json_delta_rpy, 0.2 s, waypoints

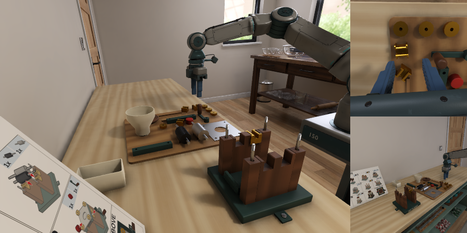R 489 -414 96, 1 1 -100, -7 100 0, 42. Base. Camera 824 374 342, -25 -89 -39, -95 30 -6

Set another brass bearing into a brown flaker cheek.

{"arm": {"position": {"x": -0.3, "y": -14.6, "z": -2.0}, "rotation": {"roll": -0.4, "pitch": 0.0, "yaw": 0.0}}}
